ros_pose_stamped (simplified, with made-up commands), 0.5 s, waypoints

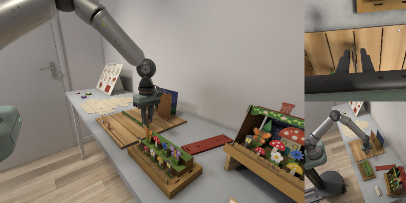R 575 -123 48, 0 0 -100, -100 0 0, 22. Base. Camera 251 -586 315, 58 76 -30, 80 -61 -1
pose: {position: {x: 0.5745, y: -0.1226, z: 0.0480}, orientation: {x: -0.707, y: 0.707, z: 0.001, w: 0.002}}
gripper: {position: 0.0219}
base: {forward: 0.0000, left: 0.0000, turn_left: 0.000}

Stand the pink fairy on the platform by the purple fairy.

pose: {position: {x: 0.5744, y: -0.1228, z: 0.0480}, orientation: {x: -0.707, y: 0.707, z: 0.001, w: 0.002}}
gripper: {position: 0.0000}
base: {forward: -0.0002, left: 0.0000, turn_left: 0.000}
